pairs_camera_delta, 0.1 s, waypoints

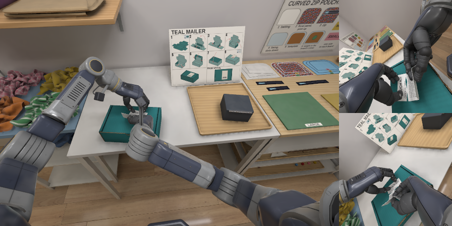R -150 19 614, -75 -15 64, 66 -13 74, 0, tips 15 41 122, 17 58 123, 7 44 67, -10 40 59, -21 39 54. L -136 -15 679, 6 65 75, -99 12 -3, 27, tips 17 -26 124, 23 -68 126, 6 -68 126, -10 -40 66, -21 -39 60. Base. Head -7 49. Camera 1411, 0 -66 -75

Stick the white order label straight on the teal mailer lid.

R: position x=+2 y=+1 z=+1 rotation rx=+2.8 ry=+1.8 rz=-2.4 thumb thumb_x=+1 thumb_y=-2 thumb_z=+1 index index_x=-1 index_y=+4 index_z=+0 middle middle_x=+0 middle_y=+0 middle_z=-2 ring ring_x=+0 ring_y=+0 ring_z=-2 little little_x=+0 little_y=+0 little_z=-1 | L: position x=+0 y=+4 z=+7 rotation rx=+0.1 ry=+0.1 rz=-0.6 grip=+2 thumb thumb_x=-7 thumb_y=+4 thumb_z=+0 index index_x=+0 index_y=+0 index_z=+0 middle middle_x=+0 middle_y=+0 middle_z=+0 ring ring_x=+0 ring_y=+0 ring_z=+0 little little_x=+1 little_y=+0 little_z=+0 | base forward=+0 left=+0 turn_left=+0.0 | head pan=+0.1 tilt=-0.1
